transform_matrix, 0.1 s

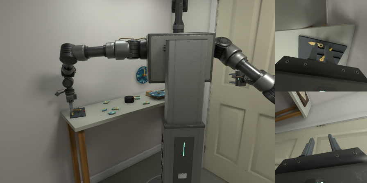R 310 -479 234, 97 16 -17, 17 3 99, 48. L 246 734 39, 0 0 -100, 95 31 0, 22. Base. Camera -994 248 504, 96 -1 -26, -1 -100 -2
right matrix: -0.163 0.169 0.972 0.310 0.987 0.033 0.160 -0.479 -0.005 0.985 -0.172 0.234; gripper: 0.048
left matrix: -0.307 0.952 -0.004 0.246 0.952 0.307 0.003 0.734 0.004 -0.003 -1.000 0.039; gripper: 0.022
base: 0.000 0.000 0.000

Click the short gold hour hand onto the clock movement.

right matrix: -0.163 0.169 0.972 0.311 0.987 0.033 0.160 -0.479 -0.005 0.985 -0.172 0.234
left matrix: -0.299 0.954 0.004 0.246 0.954 0.299 0.004 0.734 0.003 0.005 -1.000 0.034
